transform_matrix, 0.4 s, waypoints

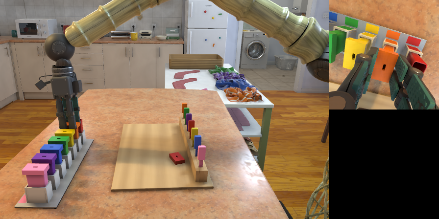R 782 -711 107, 2 10 -99, -67 -74 -9, 30. Base. Camera 1112 126 454, -62 -71 -34, -76 66 1
matrix: 0.745 -0.667 0.016 0.782 -0.665 -0.740 0.102 -0.711 -0.056 -0.087 -0.995 0.107; gripper: 0.030
base: 0.000 0.000 0.000

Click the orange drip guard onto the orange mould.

matrix: 0.743 -0.669 0.003 0.782 -0.669 -0.743 0.006 -0.711 -0.002 -0.006 -1.000 0.101; gripper: 0.001
